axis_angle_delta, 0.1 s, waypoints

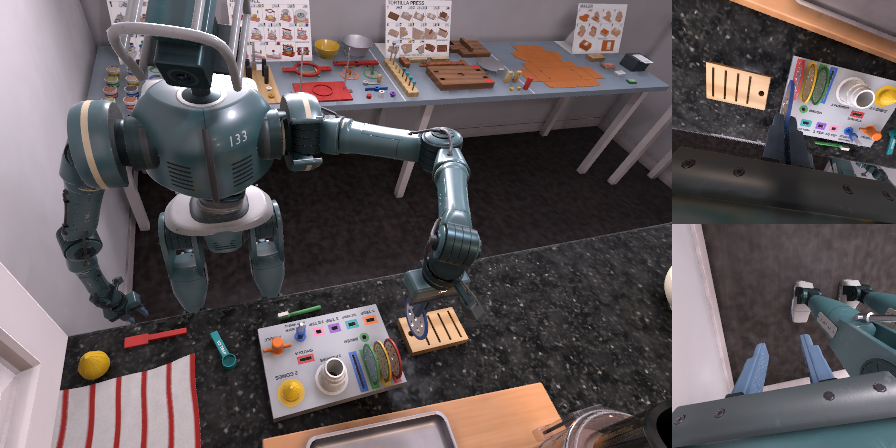R 3 -334 478, -8 26 -96, -21 94 27, 40. L 495 367 1141, 0 0 -100, 1 -100 0, 3. Base. Camera 801 24 1814, -62 26 -74, 27 96 12

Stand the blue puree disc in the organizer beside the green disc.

right position: 0.0 0.0 0.0
left position: 2.7 -9.0 -3.0; rotation: -0.64 -0.77 -0.04 0.5; gripper: 0.0
